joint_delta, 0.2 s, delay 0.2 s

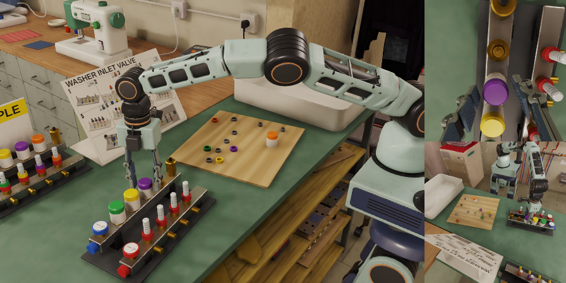R joints -51 62 -31 53 28 71 87, 555 403 115, 0 0 -100, -88 -47 0, 54. Torso joints 439. Base. Camera -136 960 765, 54 -66 -52, -78 -63 -1

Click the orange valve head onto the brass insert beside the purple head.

R501495499495498510502499 B500500500
